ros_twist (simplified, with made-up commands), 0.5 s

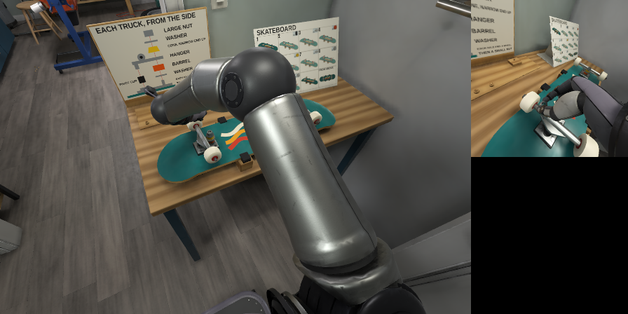R 655 -123 172, 49 12 -87, 24 -97 0, 3, tips 13 28 105, 13 49 106, 5 37 56, -8 35 50. Base. Head -25 52. Camera 118 -32 636, 56 -26 -79, -42 -91 0

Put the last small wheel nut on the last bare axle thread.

twist: {linear: {x: -0.002, y: 0.001, z: 0.001}, angular: {x: 0.00, y: 0.00, z: 0.00}}
gripper: {position: 0.000}
thumb: {thumb_x: 0.000, thumb_y: 0.000, thumb_z: 0.000}
index: {index_x: 0.000, index_y: 0.000, index_z: 0.000}
middle: {middle_x: 0.000, middle_y: 0.000, middle_z: 0.000}
ring: {ring_x: 0.000, ring_y: 0.000, ring_z: 0.000}
cmd_vel: {linear: {x: -0.153, y: 0.086}, angular: {z: 0.002}}
head: {pan: 0.00, tilt: 0.00}
